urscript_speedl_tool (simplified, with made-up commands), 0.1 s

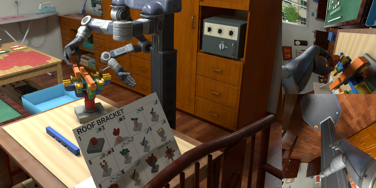R -87 774 2015, 79 13 -60, 15 91 39, 96, tips 15 -12 123, 21 106 124, 4 106 125, -13 107 122, -28 104 102. L -361 514 1593, 17 82 -54, 95 0 30, 14, tips 15 -31 124, 24 -60 125, 6 -61 125, -10 -43 56, -22 -42 50. Base. Camera 1606, -1 40 92, 100 3 0

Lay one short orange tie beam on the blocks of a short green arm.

right: speedl(in_tool([0.000, 0.000, 0.000, 0.00, 0.00, 0.00]), a=5)
right: rq_move(0)
right: set_thumb([0.000, 0.000, 0.000])
right: set_index([0.000, 0.000, 0.000])
right: set_middle([0.000, 0.000, 0.000])
right: set_ring([0.000, 0.000, 0.000])
right: set_little([0.000, 0.000, 0.000])
left: speedl(in_tool([-0.011, -0.010, 0.035, -0.11, 0.03, -0.14]), a=5)
left: rq_move(255)
left: set_thumb([0.000, 0.000, 0.000])
left: set_index([0.000, 0.000, 0.000])
left: set_middle([0.000, 0.000, 0.000])
left: set_ring([0.000, 0.000, 0.000])
left: set_little([0.000, 0.000, 0.000])
set_base([0.000, 0.000, 0.00])
